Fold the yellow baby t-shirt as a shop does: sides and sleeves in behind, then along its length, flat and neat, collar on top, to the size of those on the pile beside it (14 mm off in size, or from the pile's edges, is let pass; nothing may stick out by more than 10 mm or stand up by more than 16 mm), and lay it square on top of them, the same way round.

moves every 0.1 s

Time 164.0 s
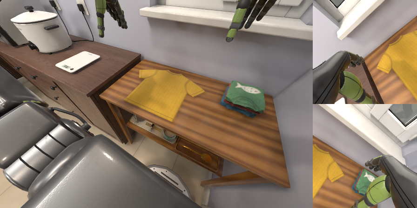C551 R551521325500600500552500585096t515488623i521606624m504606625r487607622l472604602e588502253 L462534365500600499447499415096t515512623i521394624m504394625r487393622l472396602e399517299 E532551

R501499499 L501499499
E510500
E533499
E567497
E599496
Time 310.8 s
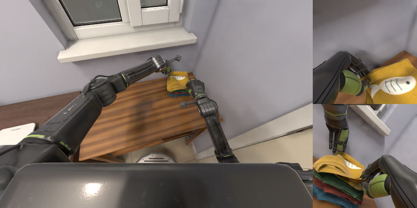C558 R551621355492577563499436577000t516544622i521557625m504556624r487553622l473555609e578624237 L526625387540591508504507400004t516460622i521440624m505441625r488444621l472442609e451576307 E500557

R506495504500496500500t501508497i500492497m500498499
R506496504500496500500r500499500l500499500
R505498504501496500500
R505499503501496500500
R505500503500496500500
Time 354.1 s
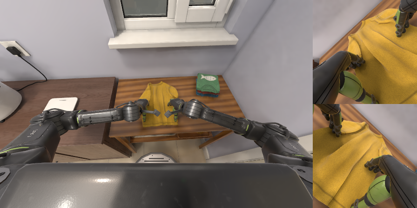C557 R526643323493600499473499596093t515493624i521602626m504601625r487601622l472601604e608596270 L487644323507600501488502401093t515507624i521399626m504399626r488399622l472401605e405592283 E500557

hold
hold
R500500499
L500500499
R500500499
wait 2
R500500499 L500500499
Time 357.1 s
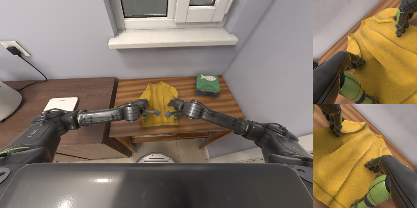C557 R526643323493600499473499596094t515492624i521602625m504602625r487601622l472601604e608596270 L487644323507600501488502401094t515508624i521399626m504399625r488399622l472401605e405592283 E500557

Rm500501500
hold
hold
Lt501497501
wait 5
Rt500501500m500500501
hold
Lt500497501
hold
hold
Rm500500499
Rt499500500
hold
hold
Rm500500501
Lt500498501
hold
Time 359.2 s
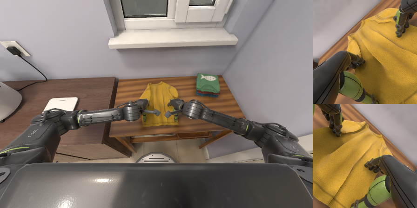C557 R526643323493600499473499596094t515493624i521602626m504602625r487601622l472601604e607596270 L487644323507600501488502401093t515507625i521399626m504399625r488399622l472401605e405593283 E500557

Rt500501500
Rt500502501
Rt500503501m500499501
Rt500504501 L498501499
R501501499 L496501499
R503501499 L495501499e495496499
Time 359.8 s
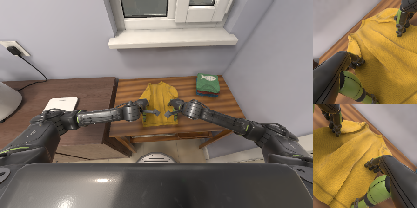C557 R526643323493600499473499596091t515495625i521602625m504601626r487601622l472601604e608596270 L487644323507600501488502401093t516507625i521399626m504399625r488399622l472401605e404592283 E500557

R504501499t500501500m500499500 L494501499501501500500
R504501500 L493501499t498499500
R504501500m499499500 L492501498500501500500
R505501499m499499500 L491501498500501500500
R506501499 L491501499t497500500
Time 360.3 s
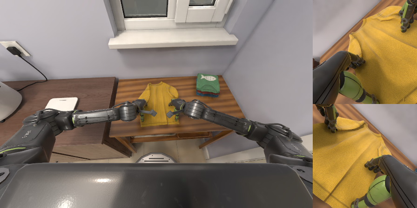C557 R528643323493600499473499596090t515496625i521602626m504601625r487601622l472601604e609595269 L484644323507600500487501401093t516507625i521399626m504399625r488399622l472401605e401590282 E500557

R506501499 L492501499501501500500
R505501499m499499500 L492501498
R505501499 L492501498501502501500t497499500
R505501500 L492501499
R504501500 L492501499500501500500
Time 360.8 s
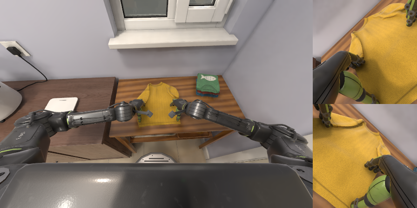C557 R531643323493600499473499596090t516496625i521602626m504601625r487601622l472601604e611594268 L480644323507600501485502401093t516507625i521399626m504399625r488399622l472401605e398589280 E500557

R504501500 L493501499t496499500
R504501499 L495500499
Lt496500500
hold
Rt498500500
hold
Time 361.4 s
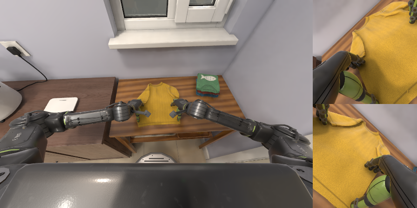C557 R532643323493600499473499596090t516497625i521602626m504601625r487601622l472601604e612594268 L478644322508600500484502401093t515507625i521399626m504399625r488399622l472401605e396588278 E500557

R501499499 L499498499t496501499
R501495500m499500501 L499494500
R501491500t498500500 L499491501t498501500
R500488500t500498500 L500489500t502500500
R500488501501499500500t500501500i500499500r501495500l500496502 L500488500501502500500t503496501m500502501r500506500l500503502
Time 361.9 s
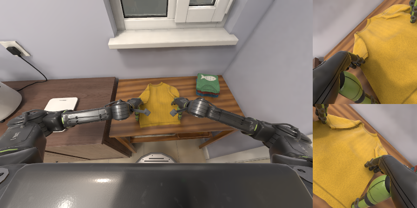C557 R532640323493600499473499596090t514496625i521602626m503601626r487601622l472601604e612593268 L478641322507600501484502401093t512508624i521399626m504399625r488399622l472401605e396587279 E500557

R500488502501496500500t501506501i500496501m501498500 L500488501501505501500t503491502i500503501m500503501
R500488505500493499500t500501499i500496500m501497499r500497500l500499501 L500489503500509501500t501496500i500504500m500504500r500503500l500502501
R501488507500490499500m500497499l500499500 L501488504500512501500m500503500
R503489510501487499500t500500499i500498499m500496500r500497500l500497501 L501488506501515501500t500499499i500501499m500505500r500503500l500502501e492483504
R504488512501486499500i500497500m500496500 L501487507501516501500t500497500i500502499e492481505
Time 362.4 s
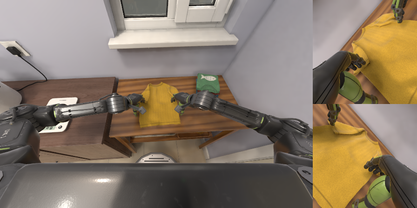C557 R533634328495600499456499590082t515499624i521596625m504596625r488595622l473593608e614587271 L478635325505600501463503407081t515501624i521404626m504405625r488405622l472404607e393580280 E500557

R505488515501486500500t500505500i500499500m500498500r500495500l499499501 L501488508500516501500t500496500i500503500m500505500r500504500l500504502
R505488517501486500500i500496500m500496500l499500500 L501489509500517501500t500496500i500504500m500505500r500504500l500504502
R505490518501486499500t500504500i500496500m500495500r500496500l500497501 L502490509501518501500t500496500i500510500m500505500r500504500l500504501
R505492518501486499500t500504500i500496500m500495500r500496500l500497501 L502492510501517501500t500496500m500505500r500505500l500505501
R505494517501485499500t500504500i500496500m500495500r500496500l500495501 L502494511501517500500t500496500i500509500m500505500r500505500l500504500
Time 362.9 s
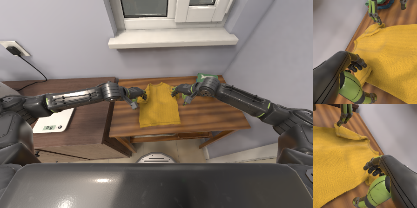C557 R536629337497600499434498575070t515505624i521590626m504590625r488589622l472589609e616580275 L479630331504600500436503424066t515495625i521415626m504413625r488412622l473414610e391572283 E500557

R505497517501484499500t500504500i500496500m500495500r500496500e497489511 L503496510501518500500t500496500m500505500r500505500l500501499
R504499517501484499500t500504500i500496500m500495500r500496500l500496500 L505499510500519501500t500491500i500505500m500505500r500505500
R503500518501484499500t500504500i500496500m500495500r500496500 L507500512500519501500t500496500i500504500m500505500r500505500l499497498
R504501519500484499500t500504500i500496500m500495500r500495500l500496500 L508500513501519501500t500496500i500505500m500505500r500505500l499504498
R504501519500483499500t500504500i500496500m500495500r500495500 L509501513501519501500t500496500m500505500r500505500
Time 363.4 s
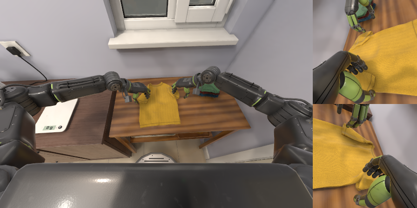C558 R538630348499600499414499551057t515511624i521584626m504582625r488582622l472583609e612577282 L482630338502600500413502451050t515487625i521423626m504421626r488420622l473420611e395567289 E500557

R503502517501483499500t500504500i500496500m500495500r500495500l500496500 L509502512500519501500i500505500m500505500r500505500l499492498
R502503516501484499500t500504500i500495500m500496500 L509502511500518501500t500496500m500505500r500505500
R502503514501485499500t500504500i500495500m500496500r500496500l500496500 L508503510501518501500t500496500i500505500m500505500r500505500l500492499e518503513
R502504512500485499500t500504500i500495500m500497500 L506503508501517501500t500495500i500503500r500504500e517502512
R501504509500487500500t500504500i500495500m500497500r500497500l500497500 L504503506501515500500t500495500i500503500m500503500r500504500
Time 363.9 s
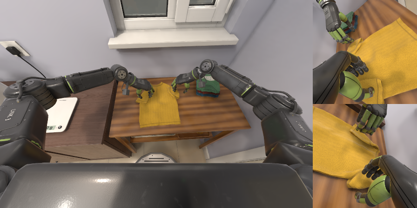C558 R539632356500600499403500523044t515517624i521576626m504575625r488576622l472577609e603577290 L486632344500600500402500482037t515480625i521429626m504428625r488428622l472410609e404567296 E500557

R500504507501489501500t500502500i500498500m500499500 L502504505501513499500t500495500
R500506505501490501500t500506499i500496499m500497499r500498500 L501506503500510499500t500497499i500503499
R500508504501492501500t500502500i500498500m500499500 L500508502500507499500t501493498i500504499m500503499
R500510502500494501500t500506499i500496499m500498499 L499508502501505498500t500499500i500499500m500501500l500517500
R500510501500495501500t500501500i500499500m500500501 L499509501501504498500
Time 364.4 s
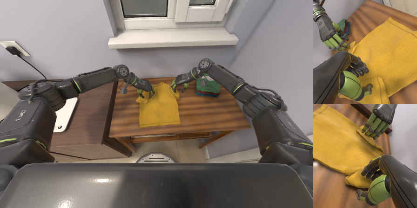C558 R539637359497600500400497508034t515523624i521571625m504573625r488574622l472576609e596580293 L487637346503600501400503498028t515475624i521431625m504431625r488430622l473421610e408571297 E500557

R500507500500497501500t500499500i500501500 L499506500500503499500
hold
L500500499l500501500
hold
hold
R500501500501500501500m500499499r500499500l500499500 L500501499
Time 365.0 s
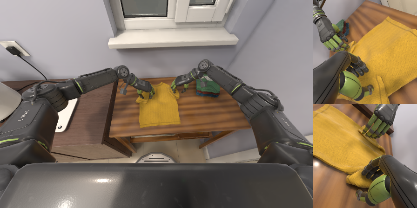C558 R539638359496600500400496506037t515521624i521573625m504573626r488574622l472576609e595581294 L487638346504600500400504500031t515476624i521430625m504431625r488430622l472428609e409573297 E500557

R500503500501500502500r500496500l500495500 L500503499
R500504499500500503500t500504500i500498500m500498500r500494500l500494500 L499505499
R500504498500500503500t500502500r500499500l500499500 L499505500
R501505498500500503500t500503500m500499500r500497500l500497500 L500505499
R501505499500500503500t500499500i500501500r500500499l501500500 L500506499
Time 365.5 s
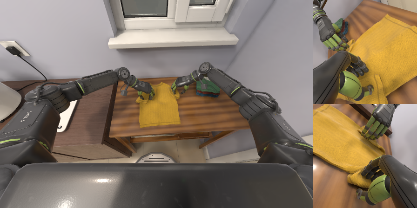C558 R539641359491600500401491506032t515524624i521571625m504571625r488569622l472571609e595583293 L487641346504600500400504500031t515476624i521430625m504431625r488430622l472428609e410574297 E500557

R500504499500500503500t500504500i500498500m500498500r500496500l500496500 L500506499
R500503499501500503500t500502500i500497500m500497500r500499500l500499500 L500504499r500502500l500502500
Rt500503500i500499500m500499500r500498500l500498500 L499501499t500495499i500502499m500502499r500506500l500506500
R500499498500500500500t500503500i500497500m500496500 L497499499t500496500i500505500m500504500r500504500l500504500
R499499498t500502500i500499500m500499500r500497500l500497500 L497499499t500497500i500501500m500501500r500504500l500503500
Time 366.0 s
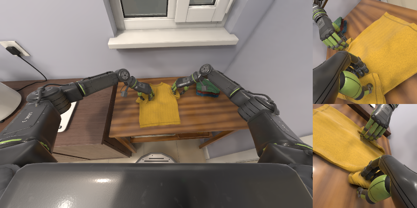C558 R539642359488599501401488506025t515527624i521568625m504567625r488566622l473568609e594584292 L486643346504600501400504499024t515473624i521433625m504433625r488434622l472432609e410576297 E500557

Rt500506499i500496500m500498500r500497500l500497500 L498499499t500497500i500502500m500503500l500502500
R498499499t500503500i500496500m500496500 L498499499t500499500m500501500r500504500l500504500
Rt500503500i500496500m500495500r500497500l500497500 L497499499t500493498i500504499m500502499
Rt500502501i500496500m500495500 L497499499t501488497i500506499m500503499
R498499499t500502500i500499500m500499500r500496500l500496500 L498499499t501488497i500506499m500503499l500501500
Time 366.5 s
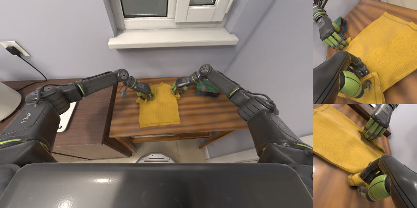C558 R539643359488599501401488506015t515532624i521563625m504562625r488562622l472564609e594584292 L485643346504600501400504499011t516463622i521438624m504436624r488438622l472436609e410576296 E500557

Rt500508498i500495499m500498499r500496500l500496500 L498499499m500503500r500501500l500501500
R499499498t501513496i500492498m500496499r500496500l500496500 L498499499t500496499i500503500m500503500r500502500l500502500
R499498498t501512496m500496499 L498499499t500497499i500503499r500503500l500503500
Rr500498500l500498500 L498499499t500497499i500504499m500503499r500503500
R499499499i500497499m500498499r500498500l500498500 L497499499t500497499l500502500
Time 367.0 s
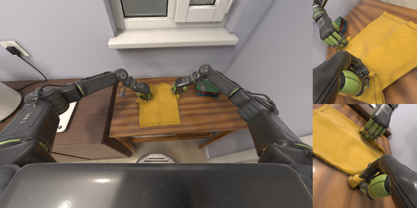C558 R538642359488599501401488506000t516542621i521557624m504558624r488557622l472559609e594584292 L484643346504600500400504499001t516457621i521442623m504440624r488442622l472440609e409576296 E500557

hold
R499499499t500505499i500496499 Lm500501500r500501500
Rm500499500r500499500 Lt500497499l501501500
Lm500501500
Rt500505498i499495499m500498500r500498500l500499500 Li500503499r500501500l500501500
Rt500506498l500498500 Lt500497499m500501500
Ri500494498
Ri500494498m500498500r500499500
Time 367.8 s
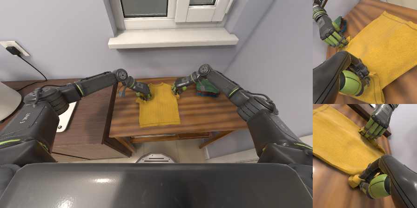C558 R538643359488599501401488506000t516543622i521557625m504557624r488554622l472556609e594584292 L484643346504600500400504499000t516457621i521442624m505442624r488444622l472442609e409576296 E500557

R500498499 L499497499t500496499m500501500l500501500
R500495499m500498499 L499494499
R500492499t501507498m500498499r500499500l500499500 L499492499
R500491499 L499491499i499504500m500501500r500501500
R500491499e502494503 L499490500
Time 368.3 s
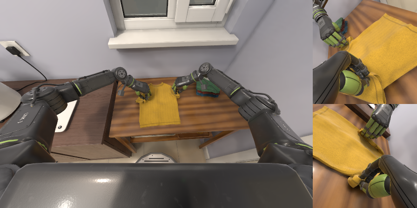C558 R538640359488599501401488506000t516543622i521557625m504555624r488553622l472555609e594584292 L483640346504600501400504500000t516457621i521442624m505443624r488444622l472443609e408575296 E500557

R500490500i500493498 L498490501m500501500
R500490500t500507497m500498500r500499500 L498490500t501495499i500505499m500502500r500501500l500501500e499493502
R500490499 L498489500i500505498
R500490499t500508497l501499500 L497488501t501494498r500502500l500502500
R500490499i499493498m500498499 L496488501500501500500i500506498m500502500
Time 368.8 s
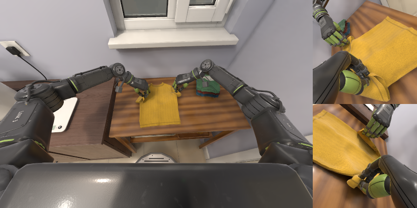C558 R538635359488599501401488506000t516543622i522557625m504555625r488552622l472554609e596581293 L482635347504600500400504500000t516456622i521442625m505444624r488446622l472444609e406571296 E500557

R500490500 L495488502500503500500t501494498
R500490500 L492487504500504501500
R500490499i499492497r500499500 L490487505500504501500i500507498r500501500l501501500
R501490499t501509497 L489487506500504501500m500502499
R501490499 L487488506500504502500t501493498
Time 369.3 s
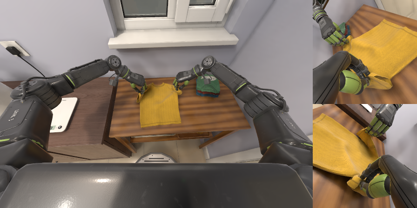C558 R538630360488599501401488506000t516543623i521557625m504554624r488551622l473554609e597579293 L477629350502600500400502507000t516456622i522442625m504446624r488447622l473445609e406569297 E500557

R500491500m500498499l500499500 L486488507500504502500l500501500
R500493500 L484491507500504501500i499508498r500501500
R500494500 L484495507500505501500i499508497
R501495499 L485497507500505501500t500493497m500501500l500501500
R502496500 L486498507500506501500i499509497r500501500
